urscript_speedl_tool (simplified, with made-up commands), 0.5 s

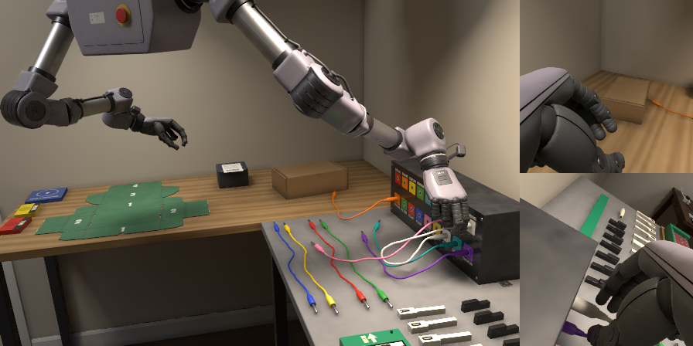R 424 462 1006, 9 100 1, 6 0 -100, 23, tips 15 28 124, 22 66 125, 5 66 125, -11 40 65, -27 38 59. L -286 344 1511, 62 75 -25, -57 21 -79, 22, tips 15 -28 124, 22 -65 125, 5 -66 125, -11 -40 66, -27 -38 59. Base. Camera 596, -2 29 96, 100 6 0

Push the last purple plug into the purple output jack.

right: speedl(in_tool([-0.002, 0.000, 0.000, 0.00, 0.00, 0.00]), a=5)
right: rq_move(194)
right: set_thumb([0.000, 0.004, 0.000])
right: set_index([-0.001, -0.002, 0.001])
right: set_middle([0.000, -0.002, 0.000])
right: set_ring([0.000, 0.000, 0.000])
right: set_little([0.000, 0.000, 0.000])
left: speedl(in_tool([0.000, 0.000, 0.000, 0.00, 0.00, 0.00]), a=5)
left: rq_move(196)
left: set_thumb([0.000, 0.000, 0.000])
left: set_index([0.000, 0.000, 0.000])
left: set_middle([0.000, 0.000, 0.000])
left: set_ring([0.000, 0.000, 0.000])
left: set_little([0.000, 0.000, 0.000])
set_base([0.000, 0.000, -0.002])
